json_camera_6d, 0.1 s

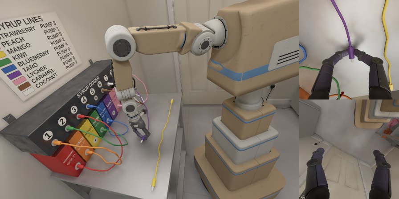R 750 -425 870, 22 79 57, -94 32 -8, 126, tips 0 -74 146, 0 74 147. L -38 205 759, 23 78 58, 84 15 -53, 10, tips 0 19 145, 0 -7 146. Base. Camera 609, -22 -79 -57
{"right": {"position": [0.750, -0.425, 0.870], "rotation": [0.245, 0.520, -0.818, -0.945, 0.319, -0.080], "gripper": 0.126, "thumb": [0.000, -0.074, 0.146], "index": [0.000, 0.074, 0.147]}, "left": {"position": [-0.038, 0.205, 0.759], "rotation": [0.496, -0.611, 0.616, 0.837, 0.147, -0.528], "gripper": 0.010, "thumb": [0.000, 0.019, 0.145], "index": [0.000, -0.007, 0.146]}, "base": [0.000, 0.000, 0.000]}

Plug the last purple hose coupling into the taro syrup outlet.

{"right": {"position": [0.750, -0.425, 0.870], "rotation": [0.245, 0.521, -0.818, -0.945, 0.318, -0.080], "gripper": 0.126, "thumb": [0.000, -0.074, 0.146], "index": [0.000, 0.074, 0.147]}, "left": {"position": [-0.048, 0.211, 0.762], "rotation": [0.569, -0.591, 0.572, 0.791, 0.201, -0.578], "gripper": 0.000, "thumb": [0.000, 0.004, 0.139], "index": [0.000, 0.013, 0.134]}, "base": [0.000, 0.000, 0.000]}
